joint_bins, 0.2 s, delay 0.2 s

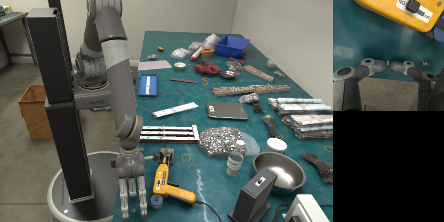R joints 76 37 -6 112 -3 31 3, 135 -517 4, -1 -8 -100, -12 -99 8, 9, tips 0 -17 157, 30 125 157, 0 15 160, -30 125 157. Torso joints 672. Base. Camera 40 -1093 727, 30 79 -54, 95 -32 5

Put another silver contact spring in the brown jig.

128 128 128 128 128 128 128 1 128 132 127 128 128 128 128 124 128 128 128 128 128 128 128 128
